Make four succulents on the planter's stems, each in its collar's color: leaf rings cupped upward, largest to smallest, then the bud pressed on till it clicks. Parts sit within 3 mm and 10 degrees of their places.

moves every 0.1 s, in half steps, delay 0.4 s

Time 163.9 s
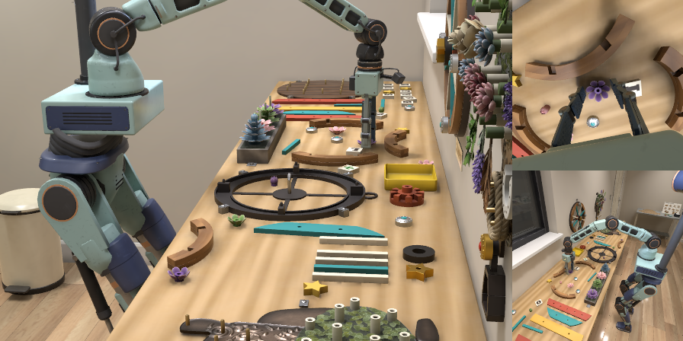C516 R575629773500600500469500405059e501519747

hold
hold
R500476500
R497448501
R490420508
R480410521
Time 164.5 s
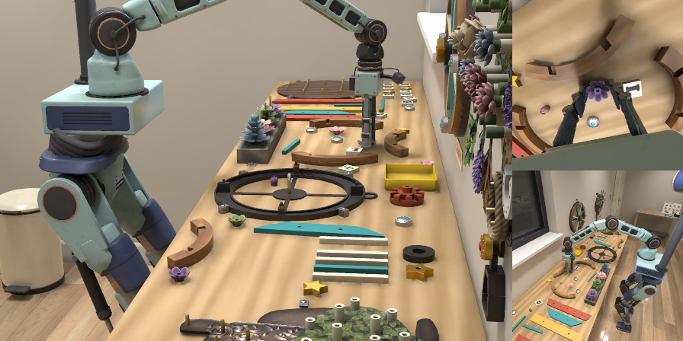C516 R575629773500600500469500405049e501519747

R461420539
R441440557500498500500
R428460570499496502500
R424474573499496502500
R423484574
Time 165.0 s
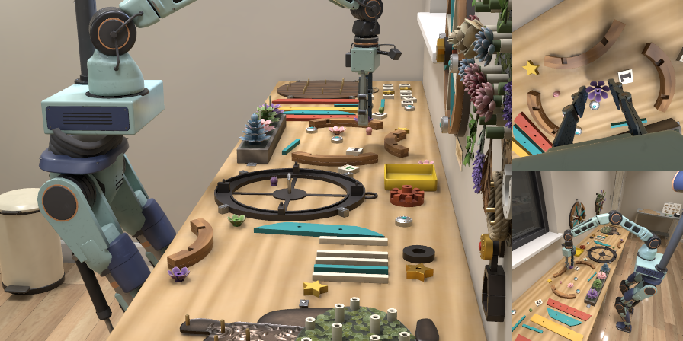C516 R570610778500600500469501405049e494505748

R424484573500498500500e465466523
R423484574500496500500
R424484573
R424484575501498503500
R422484576501496503500
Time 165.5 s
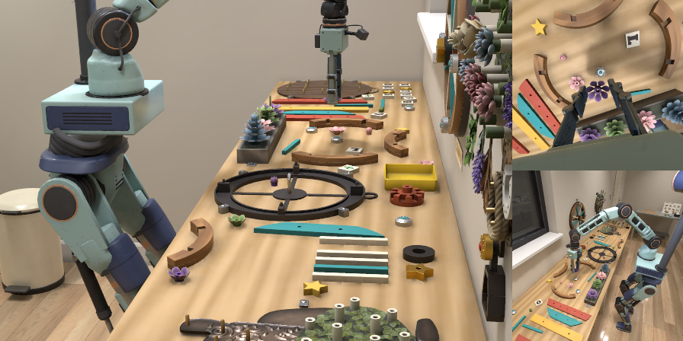C516 R549602797501600500472500404049e482492756

R425486571
R429486569500498500500
R443488557500498500500
R462492538
R481496519
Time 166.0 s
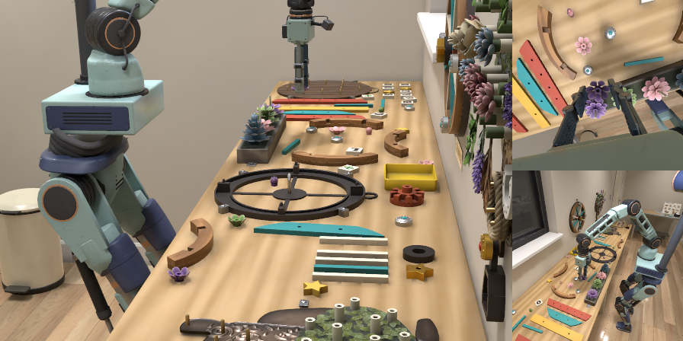C516 R529598817500600500475500403049e472486763

hold
hold
hold
R483508504
R470514507
